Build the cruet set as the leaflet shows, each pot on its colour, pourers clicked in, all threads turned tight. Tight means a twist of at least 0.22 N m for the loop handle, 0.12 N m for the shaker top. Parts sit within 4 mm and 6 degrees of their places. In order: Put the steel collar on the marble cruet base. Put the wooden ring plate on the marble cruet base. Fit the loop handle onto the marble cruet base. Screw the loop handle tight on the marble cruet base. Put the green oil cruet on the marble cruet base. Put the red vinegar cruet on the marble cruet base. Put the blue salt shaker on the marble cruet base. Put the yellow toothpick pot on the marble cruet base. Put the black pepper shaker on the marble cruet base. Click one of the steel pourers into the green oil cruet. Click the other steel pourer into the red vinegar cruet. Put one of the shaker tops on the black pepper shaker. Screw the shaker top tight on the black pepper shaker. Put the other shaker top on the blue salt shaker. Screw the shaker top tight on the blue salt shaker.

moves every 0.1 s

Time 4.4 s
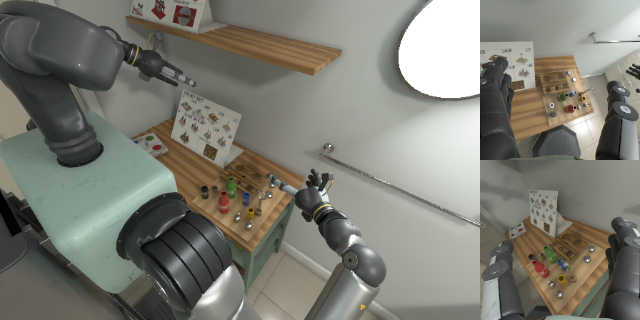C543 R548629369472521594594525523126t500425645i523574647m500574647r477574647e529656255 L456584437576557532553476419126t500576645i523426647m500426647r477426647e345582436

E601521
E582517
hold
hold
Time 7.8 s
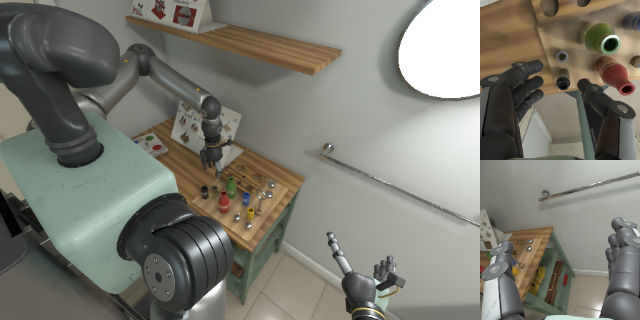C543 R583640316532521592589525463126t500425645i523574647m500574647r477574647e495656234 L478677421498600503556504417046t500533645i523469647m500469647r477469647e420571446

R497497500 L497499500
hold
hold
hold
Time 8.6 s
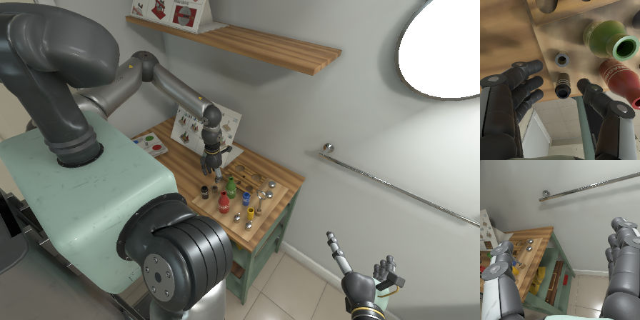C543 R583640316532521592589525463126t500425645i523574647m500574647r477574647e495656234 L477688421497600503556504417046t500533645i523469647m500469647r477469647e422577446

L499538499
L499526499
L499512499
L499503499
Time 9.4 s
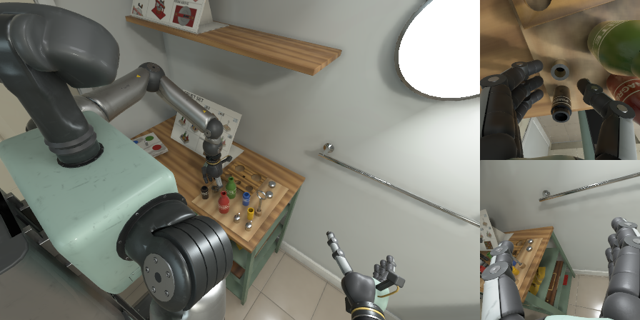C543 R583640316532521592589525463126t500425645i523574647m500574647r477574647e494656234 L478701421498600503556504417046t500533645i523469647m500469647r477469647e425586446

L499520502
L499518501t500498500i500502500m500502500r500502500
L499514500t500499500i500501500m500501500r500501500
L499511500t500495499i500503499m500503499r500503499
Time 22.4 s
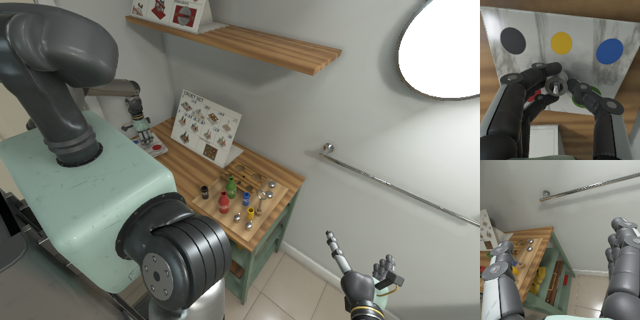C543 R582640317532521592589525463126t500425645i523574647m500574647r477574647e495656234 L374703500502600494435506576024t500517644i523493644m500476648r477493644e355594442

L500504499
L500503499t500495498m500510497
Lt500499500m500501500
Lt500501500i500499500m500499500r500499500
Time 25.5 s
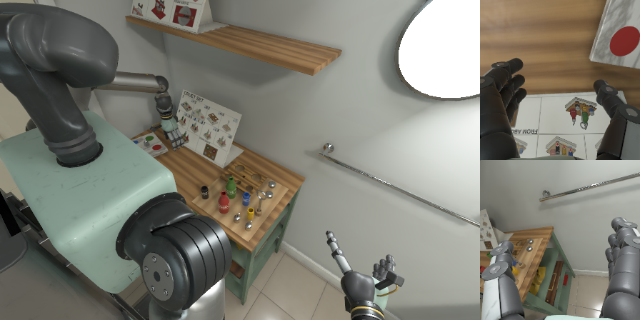C543 R582640317532521592589525463126t500425645i523574647m500574647r477574647e495656234 L421690482502600496431504572098t500558645i523442647m500442647r477442647e363589446

L556501472500496500500t500513500i500488500m500488500r500488500e536500511
L556502472500496500500t500511500i500489500m500489500r500489500e541499508
L557501472501497500500t500510500i500489499m500492500r500489499
L555502472501497500500m500493499
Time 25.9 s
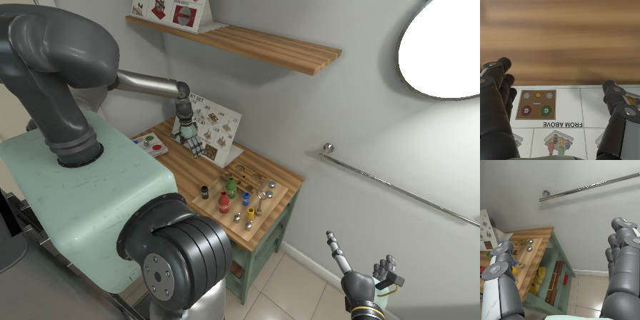C543 R583640317532521592589525463126t500425645i523574647m500574647r477574647e495656234 L446691472502600497427503568125t500571645i523428647m500429647r477428647e380589450

L555502472501496500500t500506500m500496500
L555502472501496500500i500499500r500499500
L555501472501497500500
L555501472501497500500e553504492
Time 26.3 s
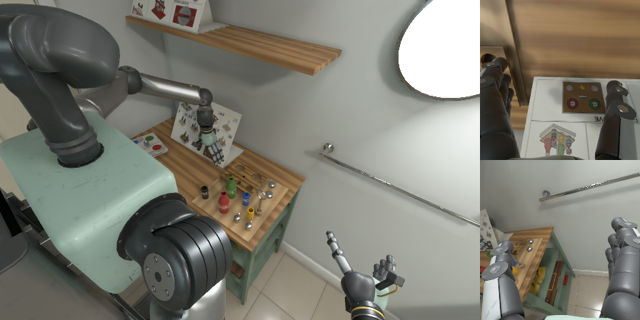C543 R583640317532521592589525463126t500425645i523574647m500574647r477574647e495656234 L471692461501600498423502564126t500576645i523426646m500426647r477426646e401592451

L556501472501497500500e557502488
L556502472501497500500e560496483
L556502473501497500500e558498477
L556501474501497499500e556503474
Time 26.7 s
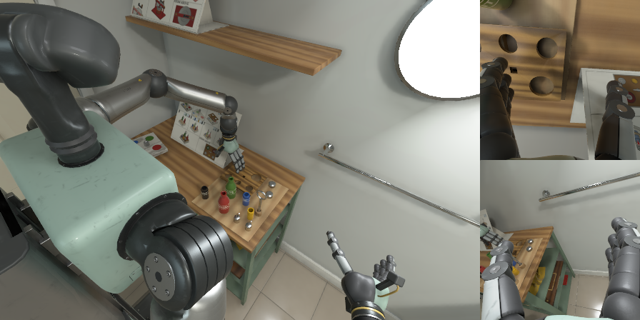C543 R583640316532521592589525463126t500425645i523574647m500574647r477574647e495656234 L497693451500600499420500560126t500576645i523426646m500426647r477426646e426591445

L554503474500497500500e555507467
L552504477500498500500
L548504480501499499500
L535505485501499499500
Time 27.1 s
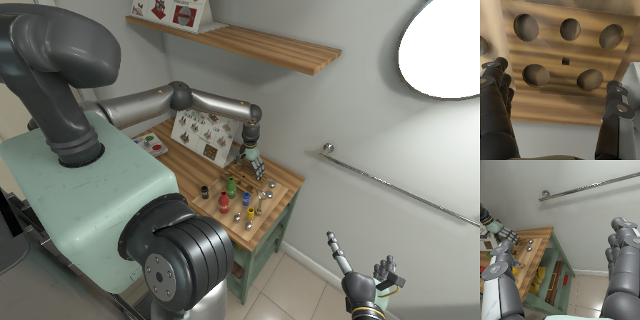C543 R583640316532521592589525463126t500425645i523574647m500574647r477574647e494656234 L519695442500600500419500558126t500576645i523426646m500426647r477426646e450595431

L522504490
L510502496
hold
hold
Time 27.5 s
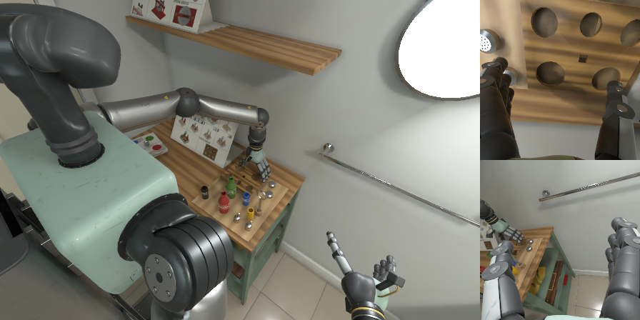C543 R583640316532521592589525463126t500425645i523574647m500574647r477574647e494656234 L524697441500600500418500558126t500576645i523426646m500426647r477426646e457597424

hold
hold
hold
L498499500
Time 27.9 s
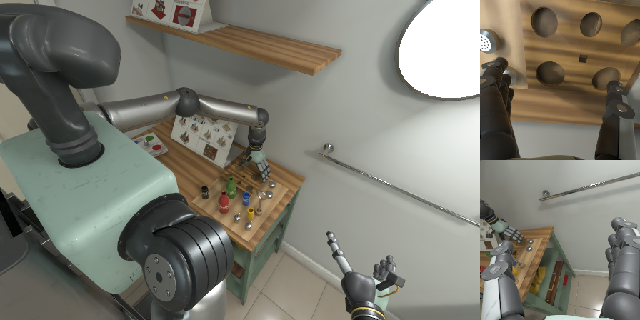C543 R583640316532521592589525463126t500425645i523574647m500574647r477574647e494656234 L524697441500600500418500558126t500576645i523426646m500426647r477426646e457597424

L497500500
L497500500
hold
hold
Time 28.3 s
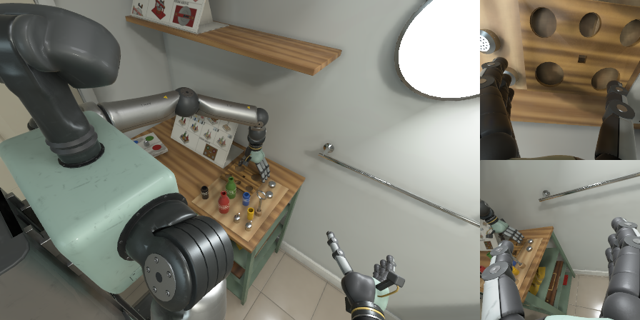C543 R583640316532521592589525463126t500425645i523574647m500574647r477574647e494656234 L523697441500600500418500558126t500576645i523426646m500426647r477426646e456597424

L497509499500501500500
L497519499500502500500
L498521499
L498518500
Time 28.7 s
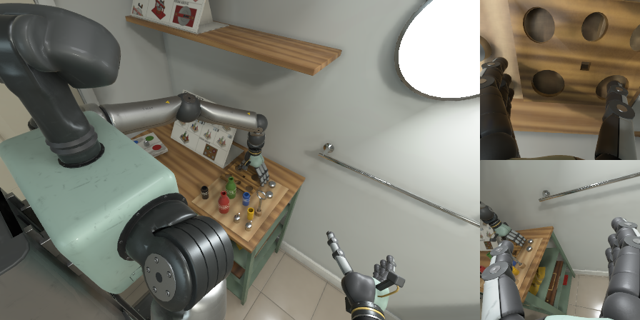C543 R583640316532521592589525463126t500425645i523574647m500574647r477574647e494656234 L523704441500600500419500559126t500576645i523426646m500426647r477426646e458602422

L498515500
L499512499
L499506500
hold
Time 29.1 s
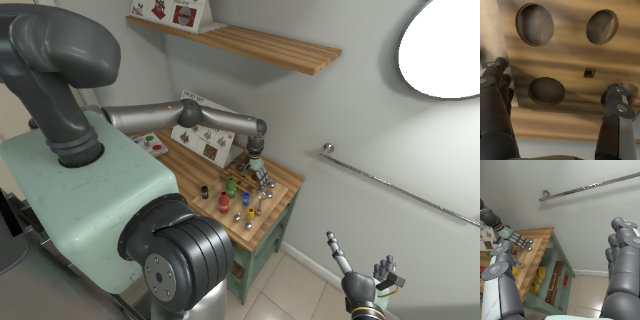C543 R583640316532521592589525463126t500425645i523574647m500574647r477574647e494656234 L523709441500600500419500559126t500576645i523426646m500426647r477426646e459605420

hold
Lt500498499i500502500m500502499r500502500
Lt500494499i500506500m500506499r500506500
Lt500492499i500509500m500508500r500509500
Lt500493500i500505500m500505500r500505500
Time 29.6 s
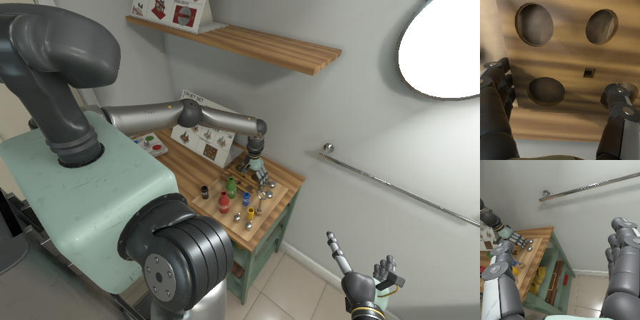C543 R583640316532521592589525463126t500425645i523574647m500574647r477574647e494656234 L523709441500600500419500559119t500569645i523433647m500432646r477433647e459605420

Lt500497500i500505500m500505500r500505500
Lt500498502i500502501m500502501r500502501
Lt500490504i500506502m500506502r500506502
Lt500480505i500509503m500509503r500509503
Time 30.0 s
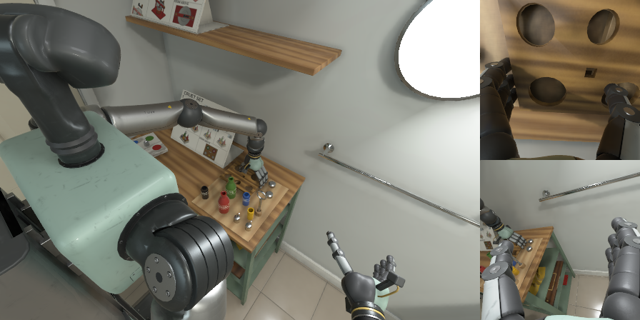C543 R583640316532521592589525463126t500425645i523574647m500574647r477574647e494656234 L523709441500600500419500559117t500569646i523434647m500434647r477434647e459605420

Lt500478504i500510502m500510502r500510502
Lt500478503i500511502m500511502r500511502
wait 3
L498492499
L498483499
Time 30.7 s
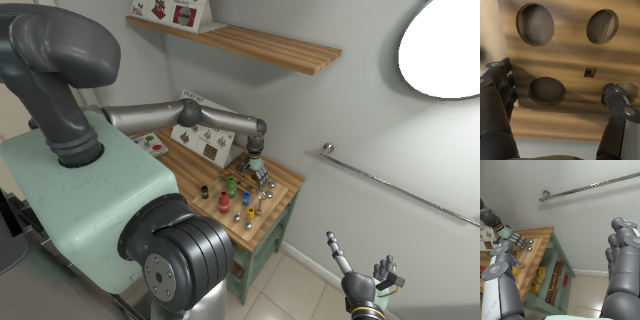C543 R583640316532521592589525463126t500425645i523574647m500574647r477574647e494656234 L523708441500600500419500559116t500568646i523435647m500434647r477434647e458605421

L498471502
L497460502
L490448501e488465520
L483442498500501500500e480453523
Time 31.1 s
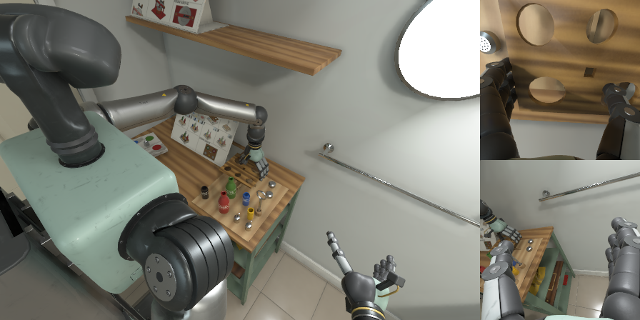C543 R583640316532521592589525463126t500425645i523574647m500574647r477574647e494656234 L522692441500600500419500559116t500568646i523434647m500434647r477434647e453594428

L474443498500502500500e474448523
L466452500e471452520
L456468507499502501500e463464522
L448481515499503501500e457477524
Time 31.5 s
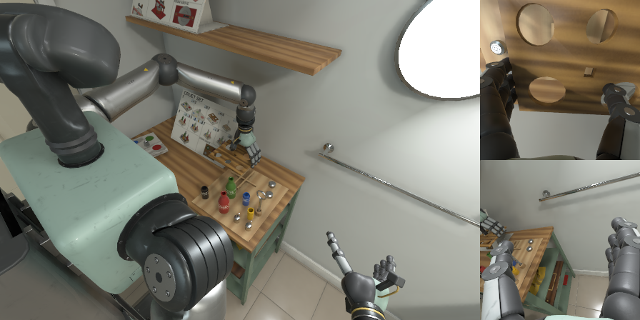C543 R583640316532521592589525463126t500425645i523574647m500574647r477574647e494656234 L508672441501600501421500562116t500567646i523434647m500434647r477434647e438574438

L443493521499503501500e451489525
L440501526500503501500e449496523
L440506527500503501500e448501520
L442508527500503501500e448502516
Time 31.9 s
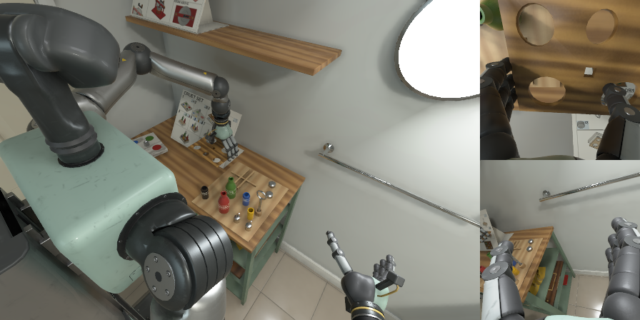C543 R583640317532521592589525463126t500425645i523574647m500574647r477574647e495656234 L483672450500600500424500565115t500567646i523434647m500434647r477434647e414571447

L442509527500503501500e449502512
L442510527500504501500e449507509
L442511528500504501500e449510506
L441511529499503501500e451508502
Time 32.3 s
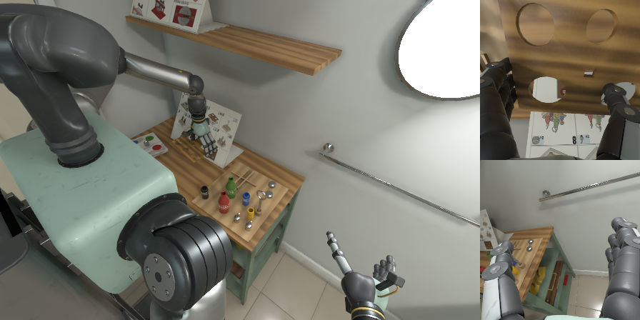C543 R583640316532521592589525463126t500425645i523574647m500574647r477574647e495656234 L457676461500600500428500569115t500567646i523434647m500434647r477434647e391574450

L443509529500503501500e454506499
L443508529500503501500e454506496
L443509529500503501500e456506494
L444509529500503500500
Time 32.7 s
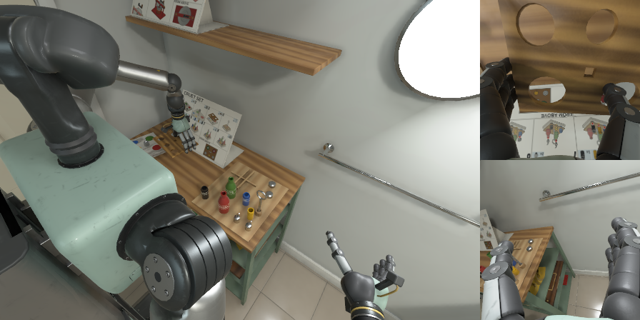C543 R582640317532521592589525463126t500425645i523574647m500574647r477574647e495657234 L432681473500600500431500573115t500567646i523434647m500434647r477434647e371577447

L444509530501503500500e461515491
L443510529501502501500
L443510529500502501500
L445511529500502501500
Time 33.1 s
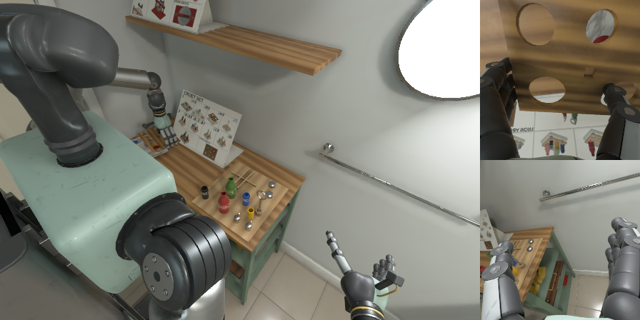C543 R582640317532521592589525463126t500425645i523574647m500574647r477574647e495656234 L407685485500600500434500575115t500567646i523434647m500434647r477434647e356583442

L448512527500502500500
L452513525
L465513518501501501500e494510498
L478510510
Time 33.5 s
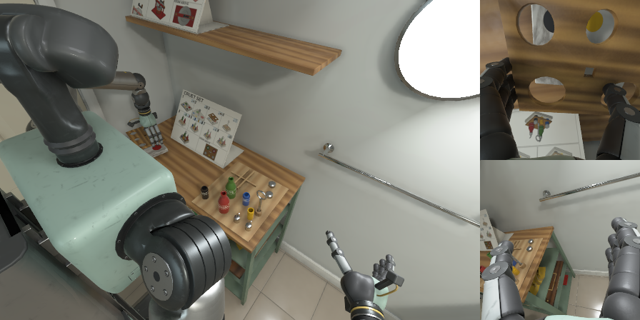C543 R582640317532521592590525463126t500425645i523574647m500574647r477574647e495657234 L387692495500600499436501577115t500567646i523434647m500434647r477434647e350587440

L490505504
hold
hold
L500498499
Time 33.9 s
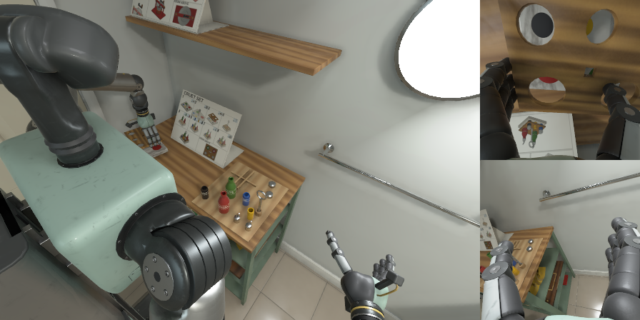C543 R582640317532521592589525463126t500425645i523574647m500574647r477574647e495657234 L384693496500600500436500577115t500567646i523434647m500434647r477434647e350588440

hold
L501500499
L503502498500499500500
L504503498500499501500
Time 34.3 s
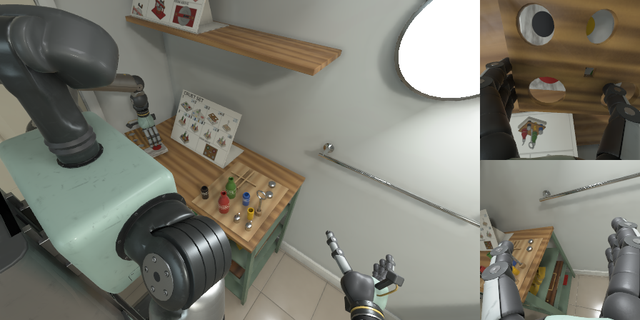C543 R582640317532521592589525463126t500425645i523574647m500574647r477574647e495657234 L384694496500600500435500576115t500567646i523434647m500434647r477434647e350588440

L502504498
L500504499
L499504499500500500500
L500504499
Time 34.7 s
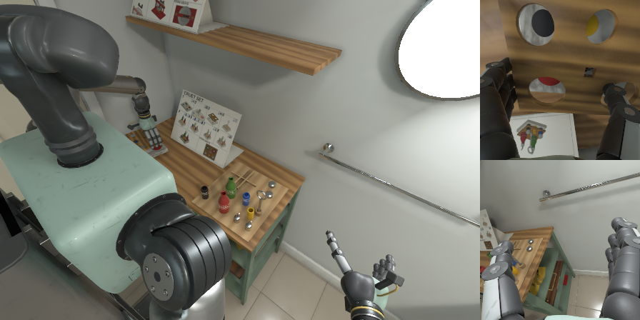C543 R582640317532521592589525463126t500425645i523574647m500574647r477574647e495657234 L385697496499600500435500576115t500567646i523434647m500434647r477434647e352589441

L500504499
L500504499e502506500
L500505498
L499505498
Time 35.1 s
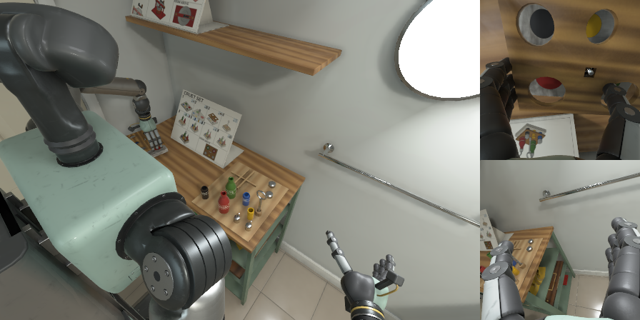C543 R582640317532521592589525463126t500425645i523574647m500574647r477574647e495656234 L385699496499600500435500576115t500567646i523434647m500434647r477434647e352590441

L500504499
L500504499
L500503500500499500500
L500503500500498500500t500483503i500510502m500510502r500510502
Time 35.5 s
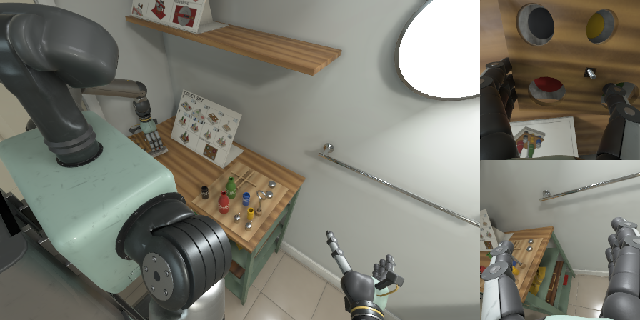C543 R582640317532521592589525463126t500425645i523574647m500574647r477574647e495656234 L385702496499600499435500576116t500568646i523434647m500434647r477434647e353591441

L501502500500498500500t500493502i500504501m500504501r500504501
Lt500501500i500499500m500499500r500499500
hold
L500499499i500499500m500499500r500499500
Lt500500501i500499500m500499500r500499500
Lt500501500i500498500m500498500r500498500
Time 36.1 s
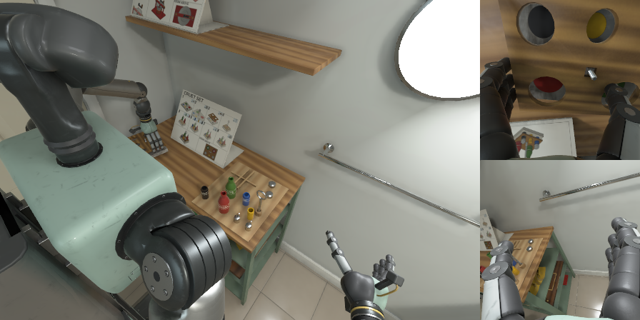C543 R582640317532521592589525463126t500425645i523574647m500574647r477574647e495656234 L385702496499600499434500575120t500570645i523433647m500433647r477432647e354592442

Lt500504500i500495500m500495500r500495500
Lt500505499
Lt500504500i500497500
Lt500501500m500499500r500499500
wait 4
L501499499
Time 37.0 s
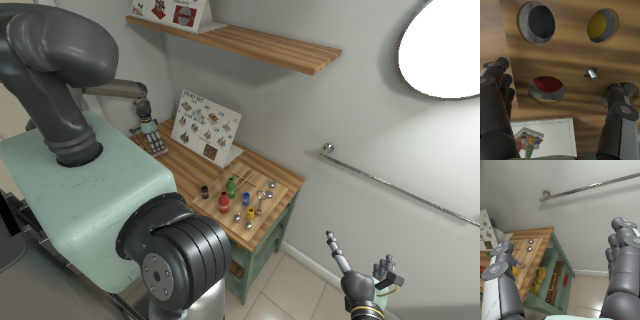C543 R582640317532521592589525463126t500425645i523574647m500574647r477574647e495656234 L385702496499600499434500575126t500574645i523427647m500427647r477427647e354592442

hold
hold
hold
R500498499 L499497498
R500493499e501494501 L499492499e499494500
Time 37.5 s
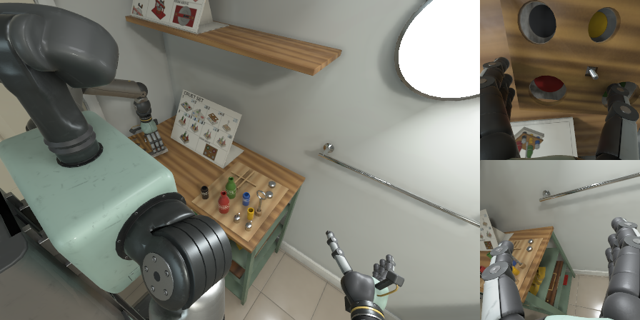C543 R582639317532521592589525463126t500425645i523574647m500574647r477574647e495656234 L385702496499600499434500575126t500574645i523427647m500427647r477427647e354592442

R499485499e500486501 L500485499e500486500
R499478499e501479500 L500478499e500479500
R500474498e502478499 L500473499e499477500
R500475498e502478499 L500474499e499478500
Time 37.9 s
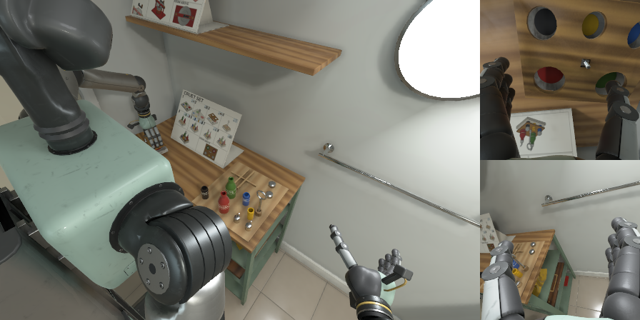C543 R582631317532521592589525463126t500425645i523574647m500574647r477574647e495649234 L385693496499600499434500575126t500574645i523427647m500427647r477427647e353584441

R500477499e501479500 L500476499e500478500
R500479499e500479500 L499479499e501479500
R499479499e500479500 L500478499e501479500
R499479499e500479500 L500478499e501479500
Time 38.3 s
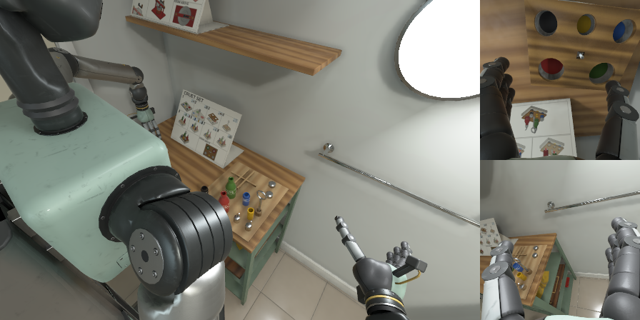C543 R582621317532521592589525463126t500425645i523574647m500574647r477574647e496639234 L385683496499600499434500575126t500574645i523427647m500427647r477427647e353574441

R499484499e498481501 L500483499e502480501
R500492499e497487502 L499491499e503487501
L500497499
hold
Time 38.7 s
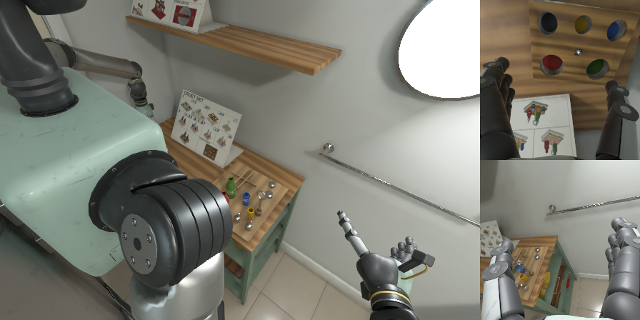C543 R582617317532521592589525463126t500425645i523574647m500574647r477574647e495633234 L385679496499600499434500575126t500574645i523427647m500427647r477427647e354569442

hold
hold
hold
Li500497499r500497499
Lt500501500i500488495r500489495
